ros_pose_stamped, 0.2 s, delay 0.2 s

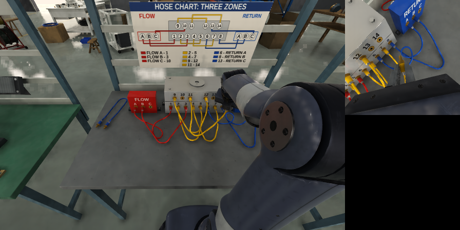R 522 -112 155, 41 -27 -87, -53 -85 1, 15. Base. Head 0 44. Camera 23 153 585, 72 0 -69, 0 -100 0
pose: {position: {x: 0.5220, y: -0.1117, z: 0.1554}, orientation: {x: 0.930, y: -0.266, z: 0.240, w: 0.076}}
gripper: {position: 0.0146}
base: {forward: 0.0000, left: 0.0000, turn_left: 0.000}
head: {pan: -0.002, tilt: 0.762}

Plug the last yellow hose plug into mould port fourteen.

pose: {position: {x: 0.5749, y: -0.1226, z: 0.1496}, orientation: {x: 0.967, y: -0.030, z: 0.251, w: 0.010}}
gripper: {position: 0.0000}
head: {pan: -0.004, tilt: 0.763}
